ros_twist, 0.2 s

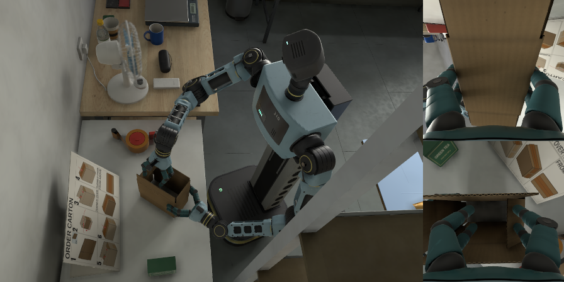R 570 -21 214, 29 19 -94, 57 -82 1, 62, tips 18 -39 131, 19 39 131, -19 45 130, -19 -39 131. L 499 61 117, 51 -86 0, 86 51 0, 108, tips 19 61 132, 19 -63 131, -19 -63 131, -19 61 131. Base. Camera 718 558 1489, -28 -44 -85, -91 39 10

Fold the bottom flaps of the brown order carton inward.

right_twist: {linear: {x: -0.006, y: 0.008, z: -0.079}, angular: {x: -0.05, y: -0.03, z: 0.00}}
right_gripper: {position: 0.062}
right_thumb: {thumb_x: 0.000, thumb_y: 0.000, thumb_z: 0.000}
right_index: {index_x: 0.000, index_y: 0.000, index_z: 0.000}
right_middle: {middle_x: 0.000, middle_y: -0.015, middle_z: 0.001}
right_ring: {ring_x: 0.000, ring_y: 0.000, ring_z: 0.000}
left_twist: {linear: {x: 0.000, y: 0.000, z: 0.000}, angular: {x: 0.00, y: 0.00, z: 0.00}}
left_gripper: {position: 0.093}
left_thumb: {thumb_x: 0.000, thumb_y: 0.000, thumb_z: 0.000}
left_index: {index_x: 0.000, index_y: 0.000, index_z: 0.000}
left_middle: {middle_x: 0.000, middle_y: 0.000, middle_z: 0.000}
left_ring: {ring_x: 0.000, ring_y: 0.000, ring_z: 0.000}
cmd_vel: {linear: {x: 0.000, y: 0.000}, angular: {z: 0.00}}
